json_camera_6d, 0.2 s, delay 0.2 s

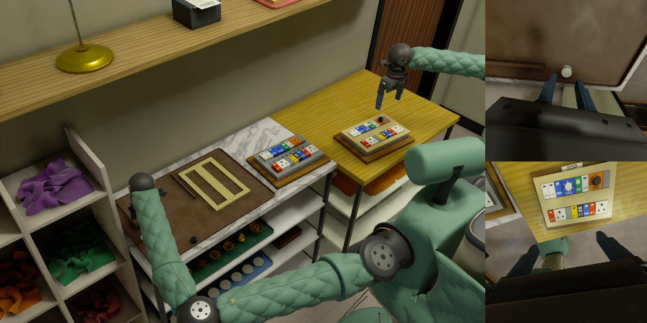R 594 -244 1812, 0 75 66, 81 -39 43, 110. L -354 241 1576, -12 78 61, 51 58 -64, 36. Base. Camera 2130, 0 -75 -67
{"right": {"position": [0.594, -0.244, 1.812], "rotation": [-0.584, -0.538, 0.608, 0.812, -0.390, 0.435], "gripper": 0.110}, "left": {"position": [-0.354, 0.241, 1.576], "rotation": [0.853, -0.232, 0.468, 0.507, 0.578, -0.639], "gripper": 0.036}, "base": [0.000, 0.000, 0.000]}

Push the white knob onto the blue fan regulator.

{"right": {"position": [0.594, -0.244, 1.812], "rotation": [-0.584, -0.538, 0.608, 0.812, -0.390, 0.435], "gripper": 0.110}, "left": {"position": [-0.355, 0.252, 1.585], "rotation": [0.853, -0.230, 0.468, 0.508, 0.574, -0.642], "gripper": 0.036}, "base": [0.000, 0.000, 0.000]}
